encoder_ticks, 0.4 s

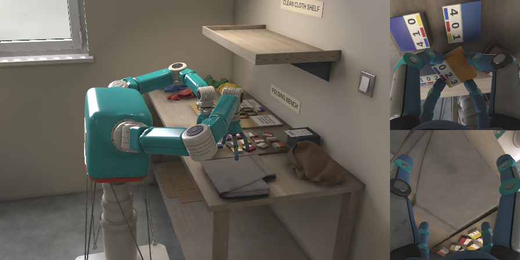R joints 87 80 -56 112 108 -102 -35, 419 -316 956, 0 1 -100, 0 100 1, 126, tips 0 -73 123, 72 0 123, 0 72 123, -72 0 123. L joints 104 34 -80 98 -78 84 29, 427 31 860, 0 0 -100, 58 -81 0, 44, tips 0 29 122, 29 0 122, 0 -28 122, -28 0 122. Torso joints 297. Base. Camera -99 -1661 1623, 25 89 -38, 96 -27 1
3040,2963,1415,3323,3277,887,1647,126,0,-73,123,72,0,123,0,72,123,-72,0,123,3233,2440,1134,3161,1155,2999,2383,44,0,29,122,29,0,122,0,-28,122,-28,0,122,297,0,0,2048

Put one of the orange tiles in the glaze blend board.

3040,2963,1415,3324,3277,887,1648,126,0,-73,123,72,0,123,0,72,123,-72,0,123,3219,2552,1136,3190,1168,3012,2429,29,0,23,120,17,0,118,0,-19,118,-17,0,118,297,0,0,2048
